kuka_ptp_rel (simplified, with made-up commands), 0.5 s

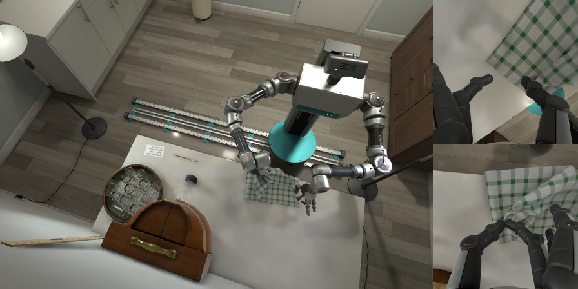R joints 103 41 -102 78 -80 89 115, 614 -266 894, 0 0 -100, -17 99 0, 0, tips 0 -10 146, 23 78 145, 0 6 148, -23 78 145. L joints 85 15 -82 86 80 -87 116, 663 17 845, 12 -13 -98, -71 -71 1, 47, tips 0 35 145, 23 -102 129, 0 -29 147, -23 -102 130. Torso joints 553. Base. Camera 1069 -325 2272, -37 -15 -92, -31 95 -3

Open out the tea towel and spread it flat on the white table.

R: PTP_REL {A1 -0.03, A2 0.34, A3 0.12, A4 0.16, A5 -0.06, A6 -0.29, A7 -0.52}
R: GRIP(0.2)
L: PTP_REL {A1 0.03, A2 -0.21, A3 -0.01, A4 -0.34, A5 -0.01, A6 0.00, A7 -0.13}
L: GRIP(45.0)
L: SET_thumb({thumb_x 0.0, thumb_y -2.5, thumb_z 0.6})
L: SET_index({index_x 0.0, index_y -1.6, index_z -2.1})
L: SET_middle({middle_x 0.0, middle_y -10.4, middle_z 2.1})
L: SET_ring({ring_x 0.0, ring_y -1.7, ring_z -2.1})
